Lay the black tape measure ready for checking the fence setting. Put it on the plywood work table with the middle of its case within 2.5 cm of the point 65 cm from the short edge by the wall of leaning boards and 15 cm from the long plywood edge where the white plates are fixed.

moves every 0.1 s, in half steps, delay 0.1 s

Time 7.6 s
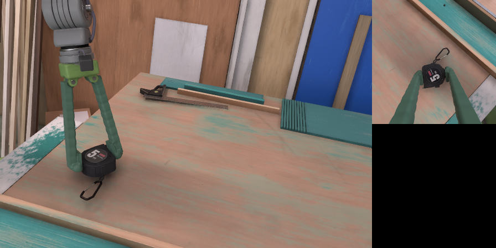C530 R459615401517596478419500441073e420443420

R498520501
R500508500
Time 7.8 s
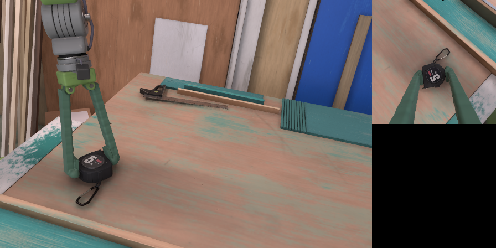C530 R457620401516596478419500441073e422447420

hold
hold
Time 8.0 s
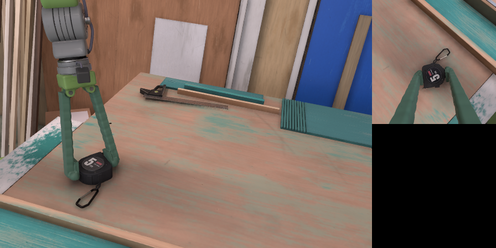C530 R457620401516596478419500441073e422447420

R500498500
hold
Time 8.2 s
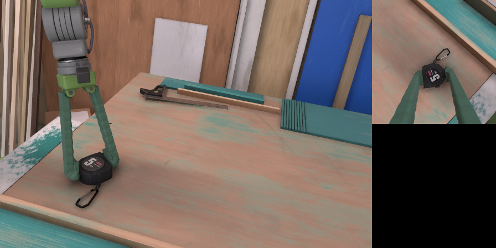C530 R457620401516596478419500441073e422447420

hold
hold
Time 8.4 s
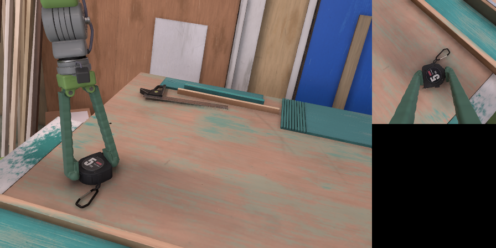C530 R457620401516596478419500441073e422447420

R500500500500500500523
hold
hold
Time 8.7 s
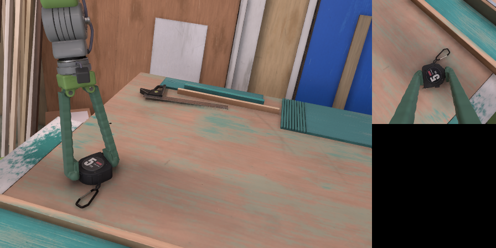C530 R457620401516596478419500441073e422447420

hold
hold
